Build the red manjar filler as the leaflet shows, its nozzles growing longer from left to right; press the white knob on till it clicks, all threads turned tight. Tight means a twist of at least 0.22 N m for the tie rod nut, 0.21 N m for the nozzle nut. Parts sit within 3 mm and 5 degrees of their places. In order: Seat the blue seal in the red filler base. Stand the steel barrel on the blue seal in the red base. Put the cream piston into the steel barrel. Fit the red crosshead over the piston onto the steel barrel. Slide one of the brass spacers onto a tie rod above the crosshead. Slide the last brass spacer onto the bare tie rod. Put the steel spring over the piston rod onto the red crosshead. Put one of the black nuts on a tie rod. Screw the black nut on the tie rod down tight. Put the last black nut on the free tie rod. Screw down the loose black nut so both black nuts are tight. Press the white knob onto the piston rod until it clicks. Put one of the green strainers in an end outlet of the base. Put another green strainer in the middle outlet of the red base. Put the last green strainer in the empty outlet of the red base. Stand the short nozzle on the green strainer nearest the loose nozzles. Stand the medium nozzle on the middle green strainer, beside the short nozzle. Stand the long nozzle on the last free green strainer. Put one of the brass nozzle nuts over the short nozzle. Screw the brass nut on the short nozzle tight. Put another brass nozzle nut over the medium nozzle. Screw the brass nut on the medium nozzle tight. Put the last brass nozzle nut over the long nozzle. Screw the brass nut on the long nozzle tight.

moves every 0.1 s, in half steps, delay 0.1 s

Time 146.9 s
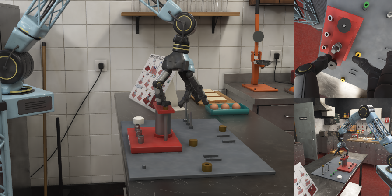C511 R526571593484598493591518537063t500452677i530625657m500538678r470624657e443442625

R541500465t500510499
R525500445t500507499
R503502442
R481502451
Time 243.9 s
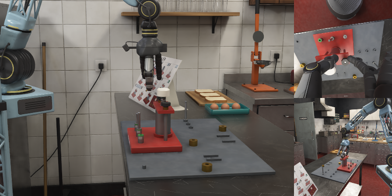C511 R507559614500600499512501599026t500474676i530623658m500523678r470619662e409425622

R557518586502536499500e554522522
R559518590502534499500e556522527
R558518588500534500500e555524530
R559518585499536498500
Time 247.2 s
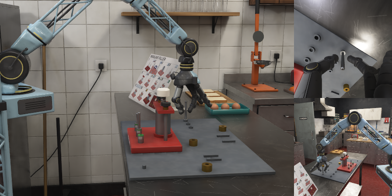C511 R547597672500600500582500557026t500474676i530623658m500523678r470619662e458457651

R500500500t500505500m500495500
hold
Rt500505500m500495500
Rt500505500m500495500
Rt500505500m500495500
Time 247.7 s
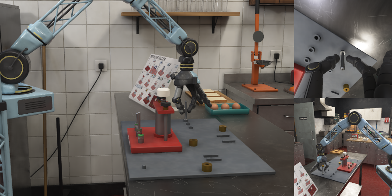C511 R547597672500600500582500557017t500479676i530623658m500519678r470619662e458457651

Rt500505500m500495500
Rt500505500m500495500
Rt500502500m500495500
Rt500503499i500501499m500495498
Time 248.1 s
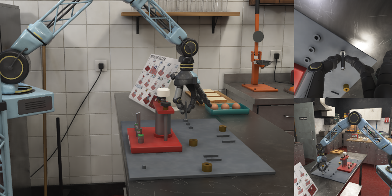C511 R547597672500600500582500557007t500484676i530623658m500514679r470619662e458457651

Rt500506497i500497502m500490495r500502499
Rt500510496i500493506m500486493r500497502
R500498500t500509496i500491507r500493505
R500488500t500510496i500493505m500485494r500492506
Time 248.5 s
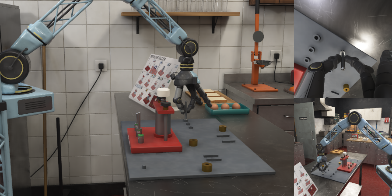C511 R547598672500600500582500557005t500484676i530617664m500513678r470618663e458457651

R500472500i500494504r500492506
R497448497500502500500i500493505r500492505
R494428487500504500500i500492505r500492505
R483420468500510500500r500493504
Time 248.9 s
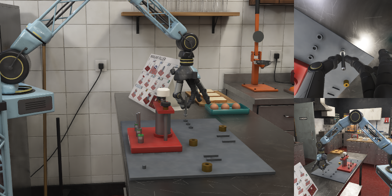C511 R546590672500600500582500557005t500485676i530609669m500513678r470608670e455454650

R474420448500518500500i500498501r500493504
R463430430500526500500i500497501
R457442419501530502500
R455450414501532502500i500496502r500497501
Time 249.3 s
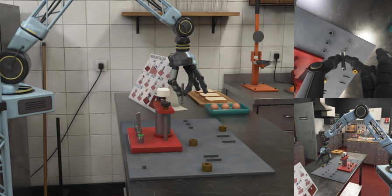C511 R540574660501600500590499544005t500485676i530603673m500513678r470601674e444444645

R455452414501532502500i500495502r500497501
R455450414499530503500
R455450414499530503500i500496502r500496501
R456452416498532501500i500497501r500497501
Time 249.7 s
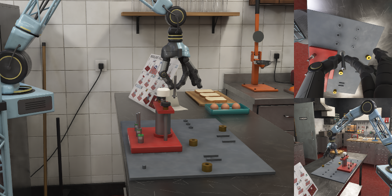C511 R530563641500600500598500522005t500485676i530597675m500513678r470597675e432436639

R455452414498532501500
R455450414500530500500
R457450413501530502500
R455450414499532503500
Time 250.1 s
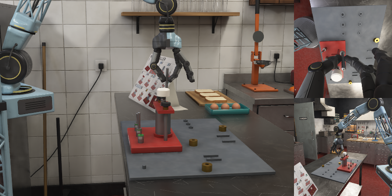C511 R521553623501600500600499499005t500485676i530595676m500513678r470595676e420429634

R456450416499532503500
R456450416500530500500
R455452414500530500500
R455452414499530503500
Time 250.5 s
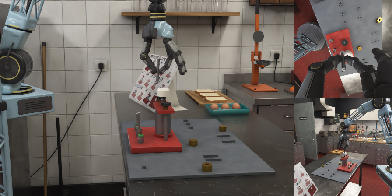C511 R511542605501600501597499476005t500485676i530595676m500513678r470595676e410425630

R455454414499532503500
R455462414498532501500
R456478416500530500500
R466518431500524500500
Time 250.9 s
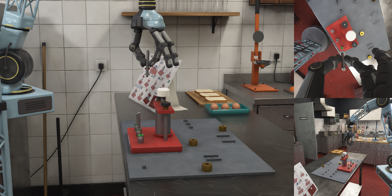C511 R501534587501600500589499454005t500485676i530595676m500513678r470595676e402422627

R476558449499518503500
R489582474499510503500
R497588491
R497590499
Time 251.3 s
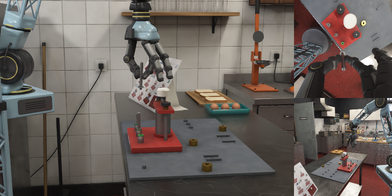C511 R497546578500600501583501444005t500485676i530595676m500513678r470595676e404423624

R501590502
R501590502
R500588500
R500584500
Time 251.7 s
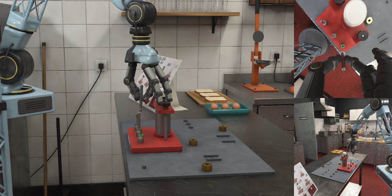C511 R497565578499600500583501444005t500485676i530595676m500513678r470595676e415427623

R500578500e543520483
R500560500
R498538501
R499518503
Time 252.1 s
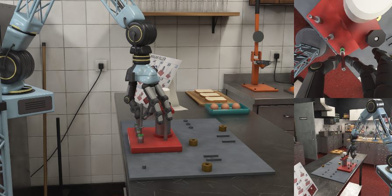C511 R497580577499600500583501444005t500485676i530595676m500513678r470595676e424431620

hold
hold
hold
R500498500
hold
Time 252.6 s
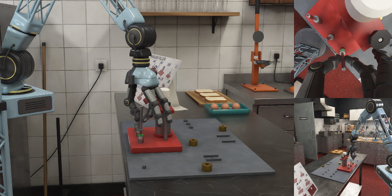C511 R497582578500600500583500444005t500485676i530595676m500513678r470595676e425432620

hold
R500506500
R499514498
R499516498
R500512500
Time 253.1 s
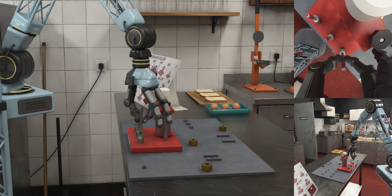C511 R497583577500600500583500444005t500485676i530595676m500513678r470595676e426432620

R499510503
R497510503
hold
R498502501
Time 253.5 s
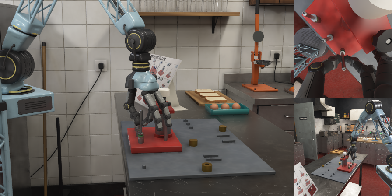C511 R497586578500600500583500444005t500485676i530595676m500513678r470595676e428433619

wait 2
Rt500507497m500489495
Rt500502499m500496499
Rt500499500m500501500
hold
Rt500499500m500501500
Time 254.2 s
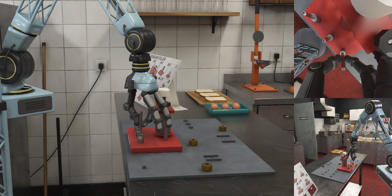C511 R496586578500600500583500444007t500483676i530595676m500514678r470595676e428433619

Rt500499500
Rt500497500m500502500
Rt500493500i500510495m500507500r500510495
Rt500490500i500517491m500510500r500517491
Rt500488500i500517491m500512500r500517491
